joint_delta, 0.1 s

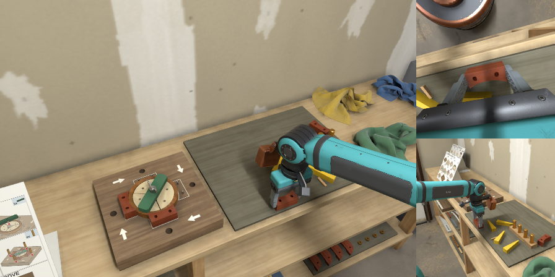R joints -36 -18 122 0 75 20, 389 238 902, 0 0 -100, -28 96 0, 75. Camera -212 538 1710, 74 -8 -67, -11 -99 -1

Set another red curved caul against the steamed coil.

R497498466500536490490
